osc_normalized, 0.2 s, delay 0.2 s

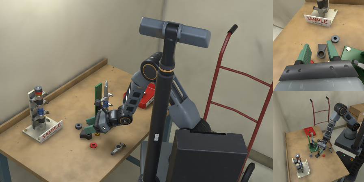R 250 447 76, 2 89 -46, 100 -3 -2, 49. Base. Camera -984 293 1202, 81 -4 -59, 2 -100 8

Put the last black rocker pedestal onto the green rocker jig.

[0.000, 0.000, 0.000, 0.000, 0.000, 0.000, -0.04, 0.000, 0.000, 0.000]
